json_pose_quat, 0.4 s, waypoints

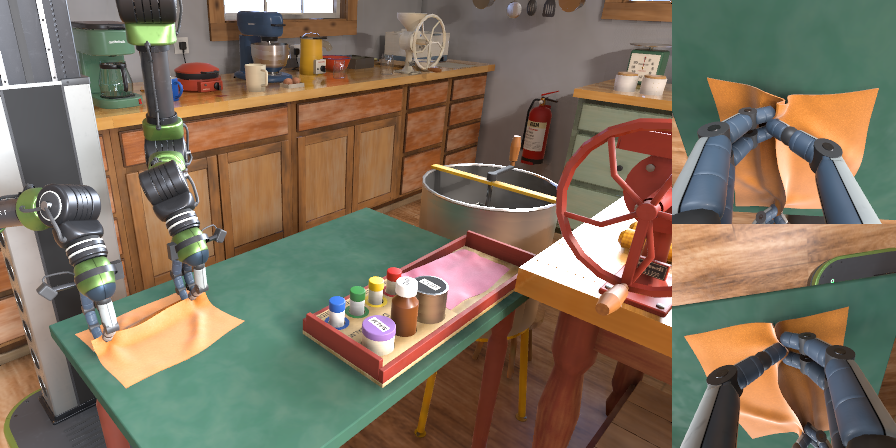R 407 -84 29, 0 0 -100, -100 4 0, 0, tips 0 -6 141, 12 5 144, -12 5 143. L 403 94 27, 0 0 -100, 100 2 0, 0, tips 0 -10 139, 12 -18 146, -12 -17 146. Base. Camera 1212 -309 582, -65 64 -41, 70 72 2
{"right": {"position": [0.407, -0.084, 0.029], "rotation": [0.002, 0.692, -0.721, 0.000], "gripper": 0.000, "thumb": [0.000, -0.006, 0.141], "index": [0.012, 0.005, 0.144], "middle": [-0.012, 0.005, 0.143]}, "left": {"position": [0.403, 0.094, 0.027], "rotation": [0.002, 0.702, 0.713, 0.000], "gripper": 0.000, "thumb": [0.000, -0.010, 0.139], "index": [0.012, -0.018, 0.146], "middle": [-0.012, -0.017, 0.146]}, "base": [0.000, 0.000, 0.000]}

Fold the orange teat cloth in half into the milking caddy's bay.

{"right": {"position": [0.408, -0.083, 0.047], "thumb": [0.000, 0.009, 0.133], "index": [0.012, -0.008, 0.137], "middle": [-0.012, -0.007, 0.138]}, "left": {"position": [0.413, 0.095, 0.048], "thumb": [0.000, -0.021, 0.131], "index": [0.012, -0.001, 0.138], "middle": [-0.012, 0.000, 0.139]}}
